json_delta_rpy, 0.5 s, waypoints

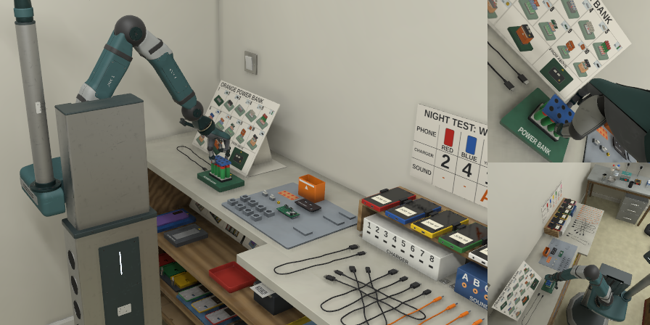R 52 -494 94, -6 0 -100, 3 -100 0, 24, tips 15 21 124, 15 73 125, 6 45 63. Base. Camera -1787 622 960, 77 -51 -38, -55 -83 0

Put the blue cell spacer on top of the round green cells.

{"arm": {"position": {"x": 0.7, "y": -0.4, "z": -8.8}, "rotation": {"roll": 0.0, "pitch": 0.1, "yaw": -0.1}, "grip": 0.09, "thumb": {"thumb_x": 0.0, "thumb_y": 6.0, "thumb_z": -1.0}, "index": {"index_x": 0.4, "index_y": -6.0, "index_z": -1.0}, "middle": {"middle_x": 0.0, "middle_y": 0.0, "middle_z": -1.0}}, "base": {"forward": 0.1, "left": 0.0, "turn_left": 0.0}}
